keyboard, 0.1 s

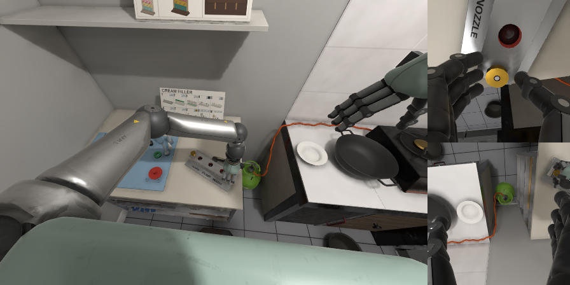R 376 244 244, 0 100 0, -99 0 10, 126, tips 0 -75 145, 23 74 147, 0 74 147, -23 74 147. L 86 699 316, 0 100 0, 34 0 94, 38, tips 0 29 145, 23 -27 147, 0 -27 147, -23 -27 147. Base. Camera 1604, 0 80 60, 100 0 0

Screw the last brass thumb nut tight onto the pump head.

L> q12 x1
